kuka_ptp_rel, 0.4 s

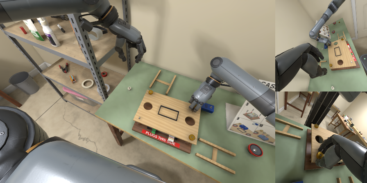R joints 55 42 -55 76 103 -98 -106, 531 -159 929, -1 -1 -100, -84 54 0, 29, tips 17 24 123, 26 70 125, 6 69 124, -13 40 67. L joints 86 98 -70 128 126 -56 -25, 470 178 1198, -1 0 -100, -34 94 0, 32, tips 17 -22 123, 26 -71 125, 6 -71 125, -13 -40 66. Torso joints 747. Base. Camera 120 25 1494, 56 20 -80, 34 -94 0

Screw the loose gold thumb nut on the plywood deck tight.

R: PTP_REL {A1 0.03, A2 -0.07, A3 -0.01, A4 -0.07, A5 -0.02, A6 -0.01, A7 0.02}
R: GRIP(20.1)
R: SET_thumb({thumb_x -0.3, thumb_y 4.5, thumb_z 0.0})
R: SET_index({index_x 0.1, index_y -5.1, index_z 0.0})
R: SET_middle({middle_x 0.0, middle_y -4.2, middle_z -0.1})
L: PTP_REL {A1 -0.03, A2 0.02, A3 -0.02, A4 -0.06, A5 0.05, A6 -0.01, A7 -0.11}
L: GRIP(32.2)
